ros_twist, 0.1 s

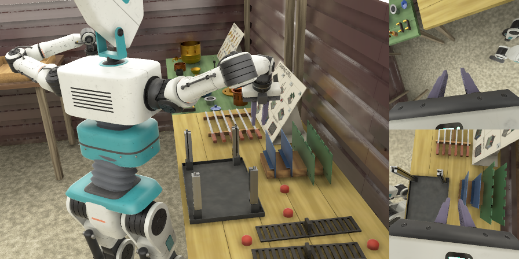R 328 -429 253, 29 17 -94, 48 -88 -1, 26. L 404 341 275, 25 0 -97, -84 -49 -22, 42. Base. Camera -1059 -932 920, 79 44 -43, 46 -88 -6

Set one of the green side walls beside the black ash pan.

right_twist: {linear: {x: 0.000, y: 0.000, z: 0.000}, angular: {x: 0.00, y: 0.00, z: 0.00}}
right_gripper: {position: 0.026}
left_twist: {linear: {x: 0.000, y: 0.000, z: 0.000}, angular: {x: 0.00, y: 0.00, z: 0.00}}
left_gripper: {position: 0.042}
cmd_vel: {linear: {x: 0.000, y: 0.000}, angular: {z: 0.16}}
